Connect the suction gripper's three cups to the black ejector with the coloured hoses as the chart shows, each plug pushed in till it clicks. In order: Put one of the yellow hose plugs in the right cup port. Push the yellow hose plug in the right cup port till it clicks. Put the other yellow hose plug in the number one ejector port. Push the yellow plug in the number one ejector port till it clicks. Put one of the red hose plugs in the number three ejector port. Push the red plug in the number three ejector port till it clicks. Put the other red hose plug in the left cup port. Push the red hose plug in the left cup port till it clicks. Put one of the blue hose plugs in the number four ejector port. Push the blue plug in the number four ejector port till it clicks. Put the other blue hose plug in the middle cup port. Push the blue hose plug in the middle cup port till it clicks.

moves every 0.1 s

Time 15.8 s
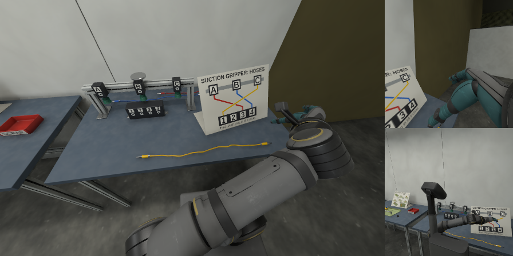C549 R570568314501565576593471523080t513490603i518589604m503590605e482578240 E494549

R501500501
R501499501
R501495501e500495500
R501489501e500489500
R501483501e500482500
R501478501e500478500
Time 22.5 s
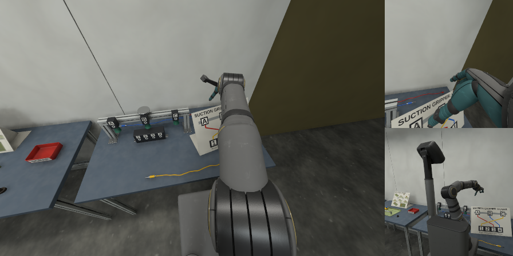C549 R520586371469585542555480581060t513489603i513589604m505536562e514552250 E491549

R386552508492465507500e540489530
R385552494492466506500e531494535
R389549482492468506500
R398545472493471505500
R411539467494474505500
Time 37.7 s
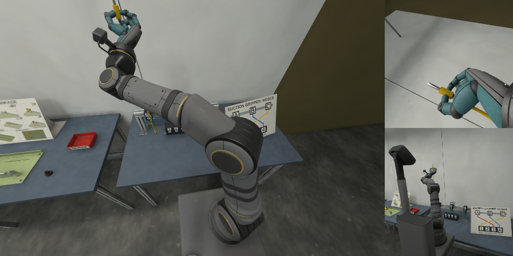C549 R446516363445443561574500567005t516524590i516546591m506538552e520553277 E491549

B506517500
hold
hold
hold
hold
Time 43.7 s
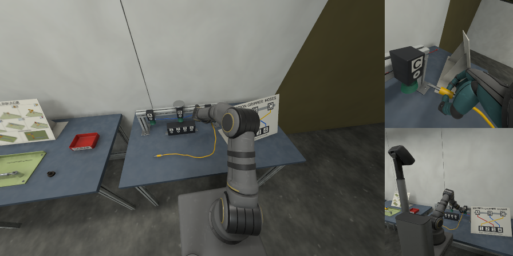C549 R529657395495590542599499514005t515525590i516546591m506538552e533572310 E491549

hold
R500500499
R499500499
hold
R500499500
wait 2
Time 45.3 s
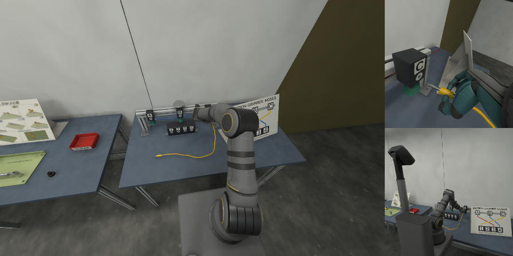C549 R529658397494589545599500514005t515525590i516546591m506538552e533573311 E491549

R501501513506500501500
R501501511505500501500
R501500507504500500500
R501500504
R501500502
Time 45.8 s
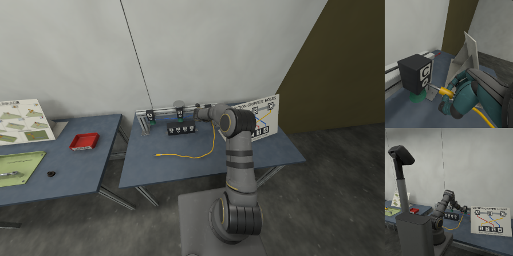C549 R529658402493586551599499514005t515525590i516546591m506538552e532575312 E491549

hold
hold
hold
hold
hold
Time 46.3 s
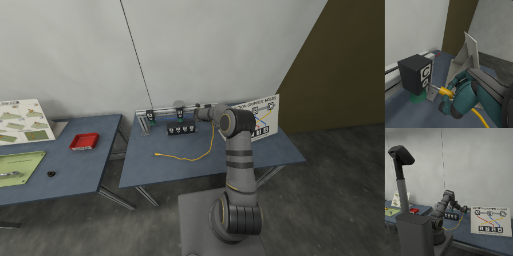C549 R530658402493585551599499514005t515525590i516546591m506538552e532575312 E491549

hold
hold
R500500501
R499500503
R499500504
R499500505
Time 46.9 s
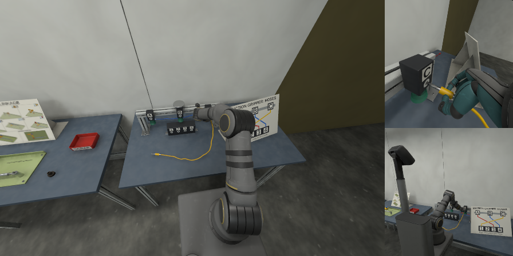C549 R529658403493586551599499514005t515525590i516546591m506538552e532576313 E491549

R500499506
R500499506
R499498505t501502498
R499498504t502504498i501493497
Rt502502498i501495497
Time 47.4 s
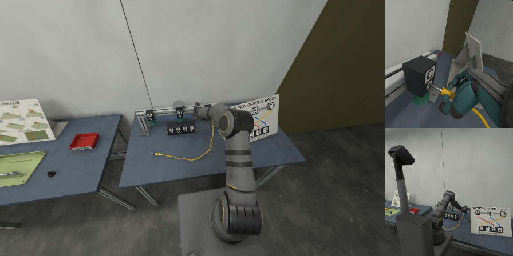C549 R529658405493586551599499514004t514525590i516546591m506538552e532577314 E491549

R499498503t502503498i501493496
Rt502504498i501492496
Rt502505497i501491495
Rt502506497i501489494
Rt502507496i500488493
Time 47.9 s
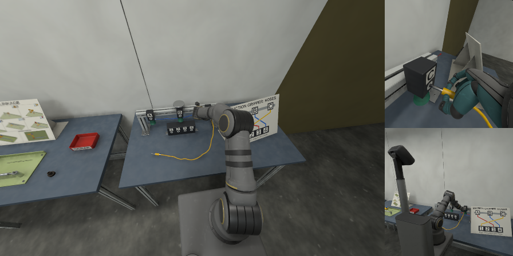C549 R529658405493585552599499514004t515526590i518547592m506538552e532577314 E491549

hold
hold
R501499497i501489493
R502499494
R503500490
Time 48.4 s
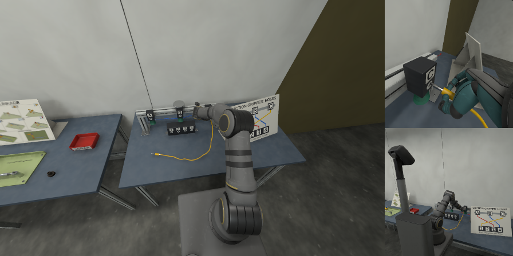C549 R529658404493585552599499514003t516526590i516546591m506538552e532576313 E491549

R503500488t501504498i501492496
R503499487t500501499i501495498
R502500488
R502500491i501495497
R501500494
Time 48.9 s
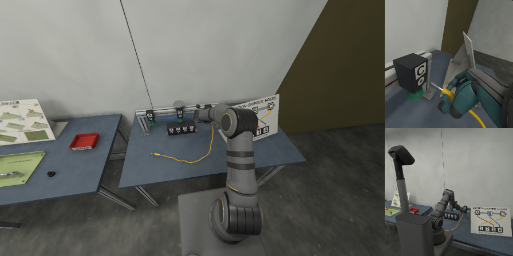C549 R530658399493585552599499514004t516525590i516546592m506538552e532573311 E491549

hold
hold
hold
R501500500
hold
hold
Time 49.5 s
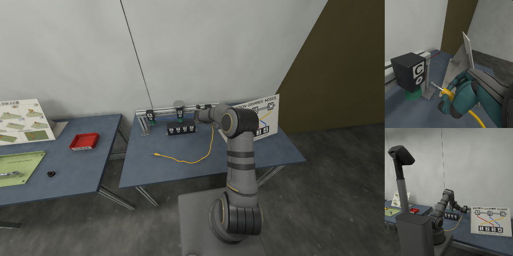C549 R530658398493585552599499514004t516525590i515547592m506538552e532572310 E491549

hold
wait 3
R500499501499500500500
R499499503
R498500506498499500500
R498500508497498500500
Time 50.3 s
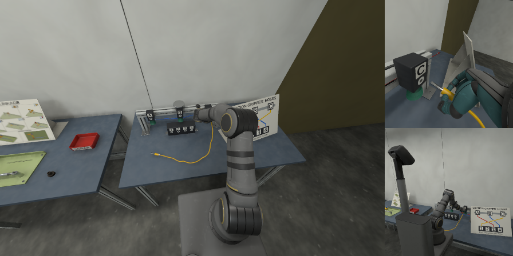C549 R530658399493586550599499515004t516525590i515547592m506538552e532573311 E491549

R498500509496497500500t498501499
R498500509496497500500
R498500507497497500500
R499500505
R500499503
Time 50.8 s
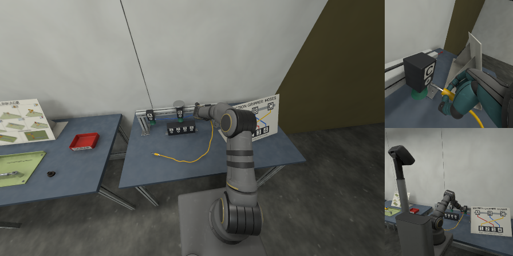C549 R529658402491589545598500519005t515525590i516546592m506538552e533575313 E491549

hold
hold
R500500500
hold
hold
hold
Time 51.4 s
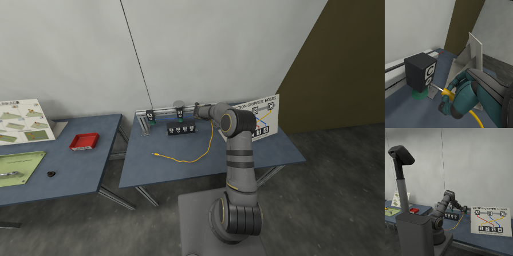C549 R529658403491589546598500519005t515525590i516546592m506538552e533576313 E491549

hold
hold
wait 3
R500498502
R499498504
R499498506
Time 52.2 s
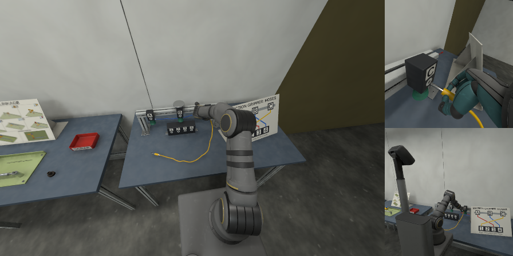C549 R528658403491589545598500519005t515525590i516546592m506538552e533576313 E491549

R499498506
R499499506
R500499506
R501500506t501502498i501494496
R501500506t502504498i502493496
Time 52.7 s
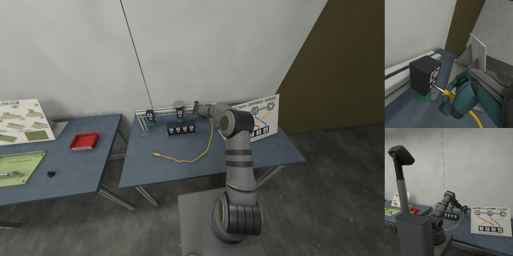C549 R528657406491589545598500519005t514525590i516546592m506538552e532578315 E491549

Rt502505497i502492495
Rt502506497i502491494
Rt502507496i500489493
Rt503508496i501488492
hold
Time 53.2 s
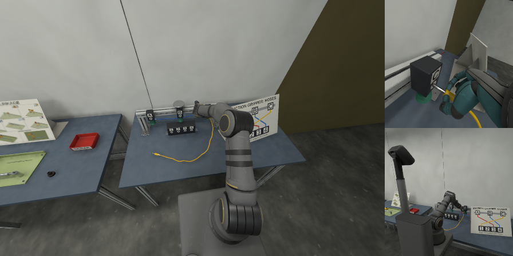C549 R528658406491589545598500519004t514526590i517546592m506538552e532578315 E491549

hold
hold
hold
R501499499499500500500
R501500495
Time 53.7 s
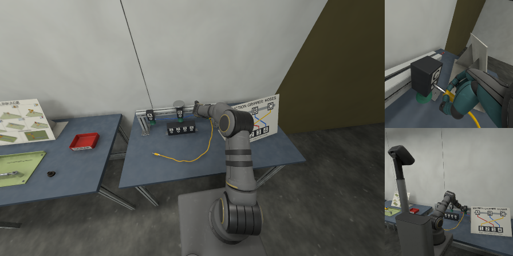C549 R528658406491589545598500519004t514526590i516546592m506538552e532578315 E491549

R502500491
R502500489t501506496i502490494
R503499488t500502498i501494496
R503500488t500501498i501495497
R502500491
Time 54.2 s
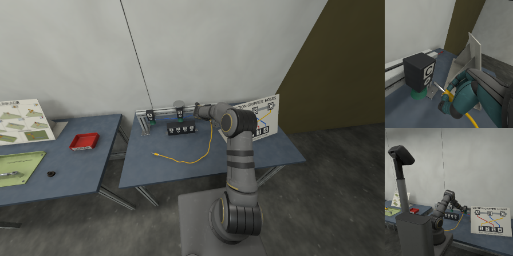C549 R529658401491589545598500519004t516525590i516546592m506538552e533575312 E491549

R501500494
hold
R501499499
hold
hold
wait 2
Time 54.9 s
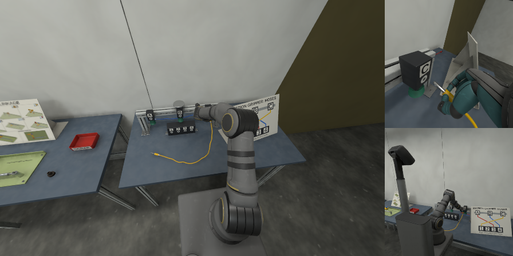C549 R529658400491589545598500519005t516525590i516546591m506538552e533574311 E491549

R501500496
R501502491
R499508485499500500500
R496515482e501499499
R490526481498500500500
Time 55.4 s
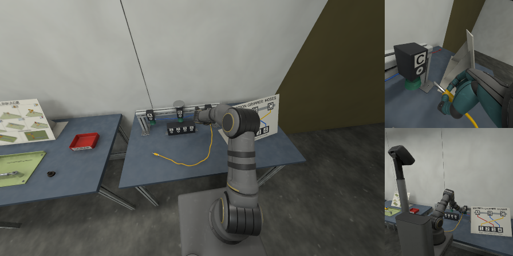C549 R528661394491589544598500519005t516525590i516546591m506538552e533572310 E491549

R486536481497500500500
R482543482495500500500
R481545483495500499500
R481546483496500499500
R482545484496500499500t499501499
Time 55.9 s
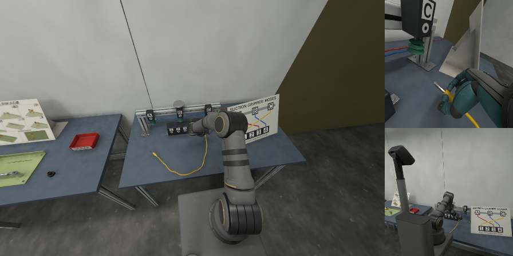C549 R520681386492592538598500519005t516525590i516546591m506538552e529580316 E491549

R484542485496500500500
R486538488497500500500
R491531492t499504499i501493497
R495524495499500500500
R499515498
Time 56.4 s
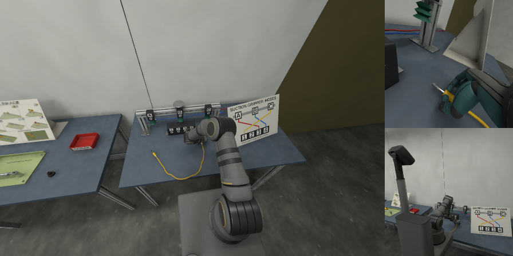C549 R515697381493593535598501519004t515525591i515546592m506538552e524591321 E491549

R500509499
R500504500
Rt500504498i502492496
Rt500505497i502491495
Rt500507497i502490494
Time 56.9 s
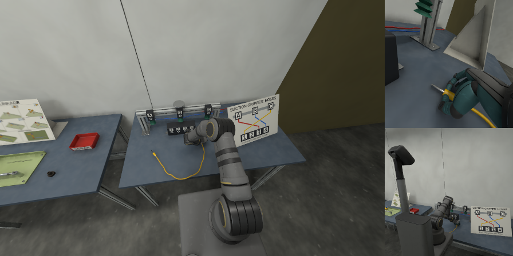C549 R515698381493593535598501519004t515525591i518546592m506538552e523593321 E491549

Rt500508496i500489493
Rt501509495i501488492
Rt501508497i502489494
Rt500503499i500496498
Rt500499500i501500500
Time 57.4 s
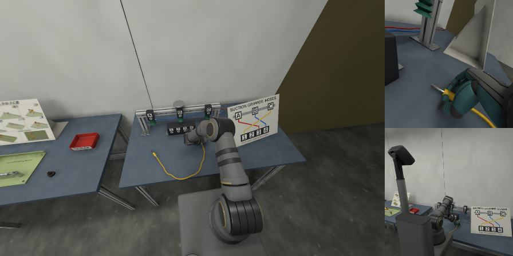C549 R515698381493593535598501519004t515525591i516546592m506538552e523593321 E491549

Ri501501500
Rt500498500i501502500
Rt500497500i500502500
Rt499494500i499506499m500500501
Rt499493500i498511499m500499504
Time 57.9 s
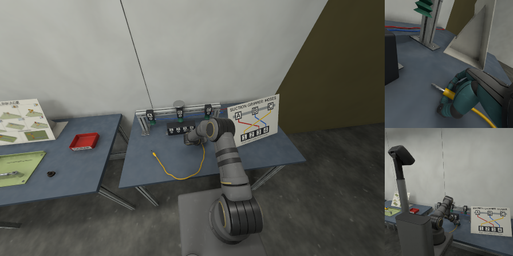C549 R515699381493593535598501519012t515520591i516552592m506538553e523593321 E491549

Rt499495500m500500505
Rt499497500i499504500m500500505
Rt499499500m500500505
Rt500501500m500499503
Rt500503500m499500503
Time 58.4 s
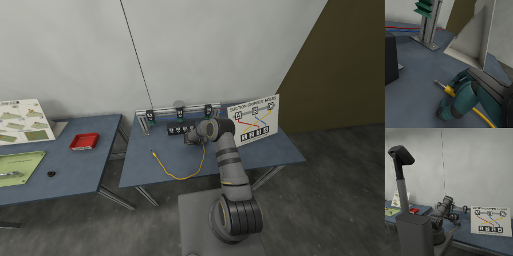C549 R515698381493593535598501519018t514517591i514558592m506537559e523593321 E491549

Rt501504500m499500504
Rt500504500
R500501500502500500500m500500505
R500501500504500501500t500501500m500500505
R500501500507500502500
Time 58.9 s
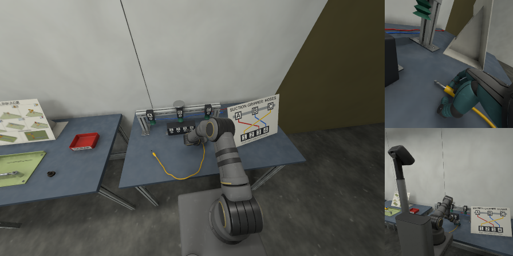C549 R515698382492592538598500519013t514521591i514558592m505536562e523592321 E491549

R499501500510500502500i499499500m500500504
R499501500512500502500
R498501500512500502500
R499502500510500502500m500501503
R500502500508500502500i500498499
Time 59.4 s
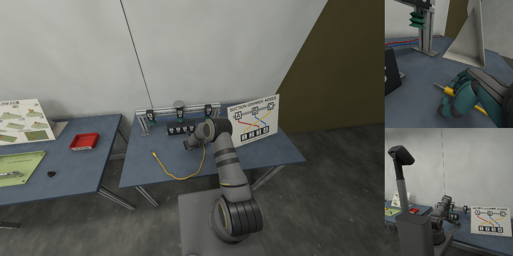C549 R514697382490585552598500519013t514521591i514558592m505536563e520592321 E491549

hold
hold
hold
Rt500499500i500499499m500502502
hold
Rm500502501
